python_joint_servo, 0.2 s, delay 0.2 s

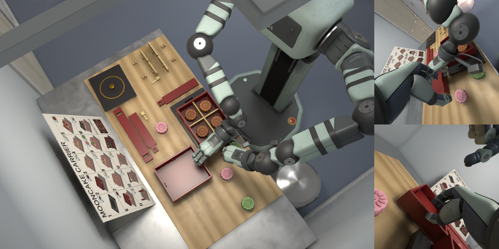R joints 75 -7 77 71 40 76 -37, 582 104 78, 50 -3 -86, 86 -4 50, 25, tips 12 20 104, 18 58 105, 4 58 105, -10 59 102. L joints 128 39 30 96 12 -33 -93, 519 188 176, 0 1 -100, -28 96 1, 37, tips 12 -5 104, 13 -73 105, 5 -36 62, -8 -34 55. Torso joints 815. Base. Camera 806 310 1351, -21 -26 -94, -72 69 -3
right.servo_j([1.304, -0.120, 1.349, 1.241, 0.706, 1.318, -0.649])
right.gripper.move(0.025)
right.move_thumb(0.012, 0.020, 0.104)
right.move_index(0.018, 0.058, 0.105)
right.move_middle(0.004, 0.058, 0.105)
right.move_ring(-0.010, 0.059, 0.102)
left.servo_j([2.229, 0.678, 0.523, 1.680, 0.216, -0.575, -1.623])
left.gripper.move(0.037)
left.move_thumb(0.012, -0.005, 0.104)
left.move_index(0.013, -0.073, 0.105)
left.move_middle(0.005, -0.036, 0.062)
left.move_ring(-0.008, -0.034, 0.055)
torso.move(0.815)
base.move(0.000, 0.000, 0.000)

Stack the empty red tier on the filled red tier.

right.servo_j([1.303, -0.117, 1.340, 1.240, 0.699, 1.311, -0.645])
right.move_thumb(0.013, 0.020, 0.104)
left.gripper.move(0.036)
left.move_thumb(0.012, -0.006, 0.104)
left.move_middle(0.005, -0.037, 0.062)
